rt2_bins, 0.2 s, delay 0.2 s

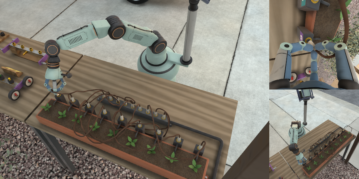R 603 -339 979, 43 8 -90, 86 -32 39, 8, tips 0 -12 130, 11 5 134, -11 6 134. Base. Camera 1096 414 1908, -57 -30 -77, -43 90 -3

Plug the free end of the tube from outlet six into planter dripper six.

0 126 130 127 112 134 130 255 128 128 128 128 128 128 129 127 129 128 128 128
